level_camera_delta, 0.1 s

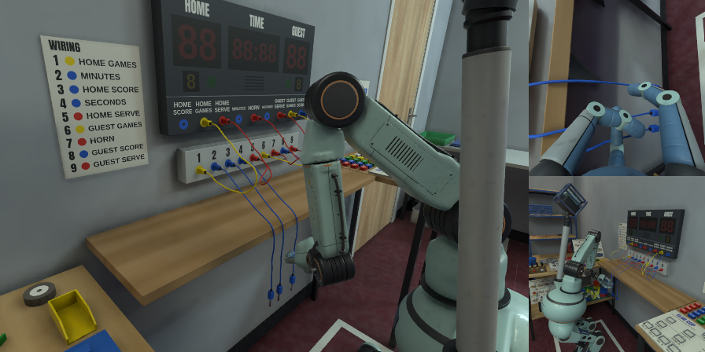R 132 488 775, -14 42 90, -10 89 -44, 38, tips 0 28 102, 23 13 146, -23 13 147. Base. Camera 1262, 1 32 95, 100 -5 0

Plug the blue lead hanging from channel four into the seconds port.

R501559501495481488499t500500500i500499500m500500500
